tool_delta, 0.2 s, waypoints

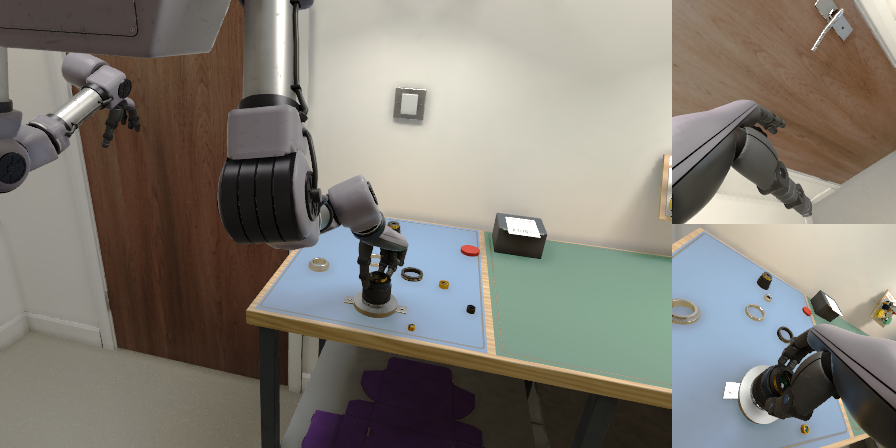R 106 475 828, 2 100 -2, 65 0 76, 49, tips 15 13 124, 23 76 125, 5 78 125, -12 43 55, -28 40 51. L -545 292 1187, -25 94 24, -23 18 -96, 96, tips 15 12 123, 26 -105 124, 5 -106 125, -16 -106 122, -40 -102 103. Base. Camera 544, 2 40 92, 100 -5 0

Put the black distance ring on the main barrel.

R500500500500500499502t500500500i500501500m500501500r500500500l500500500 L500500500 B500499500
